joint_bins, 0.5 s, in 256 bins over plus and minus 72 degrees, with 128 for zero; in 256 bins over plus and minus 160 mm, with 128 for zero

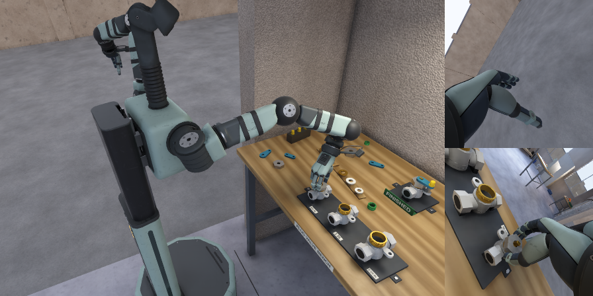R joints 108 9 -34 52 -82 -83 -140, 467 -367 79, 0 -1 -100, -98 -20 0, 38, tips 13 13 104, 20 63 105, 5 63 105, -8 34 56. L joints 167 10 -115 111 -43 -23 -7, 75 630 319, 0 3 -100, -31 -95 -3, 81, tips 13 10 103, 18 -89 104, 3 -89 105, -11 -90 102. Torso joints 718. Base. Camera -192 -861 810, 39 71 -58, 85 -52 -7

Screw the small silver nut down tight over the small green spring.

128 128 127 128 128 129 129 53 130 152 121 127 118 125 128 117 124 128 128 125 128 128 128 128 128 128 128 255 128 128 128 128 128 128 128 128 128 128 128 128 128 128 128 128
